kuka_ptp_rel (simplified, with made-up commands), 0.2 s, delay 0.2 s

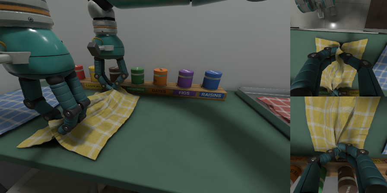R joints 104 17 -68 62 -100 91 164, 537 80 46, 0 0 -100, 15 99 0, 0, tips 0 -5 142, 12 5 145, -12 5 145. L joints 119 63 -103 132 89 -65 -12, 360 132 47, 0 0 -100, 24 97 0, 0, tips 0 9 142, 12 -6 144, -12 -6 145. Torso joints 420. Base. Head -3 27. Camera 193 -5 182, 89 -5 -45, -5 -100 0

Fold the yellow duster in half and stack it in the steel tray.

R: PTP_REL {A1 0.81, A2 0.51, A3 0.55, A4 0.69, A5 0.61, A6 1.00, A7 0.37}
L: PTP_REL {A1 1.29, A2 0.80, A3 1.16, A4 0.45, A5 2.17, A6 -1.07, A7 -0.54}
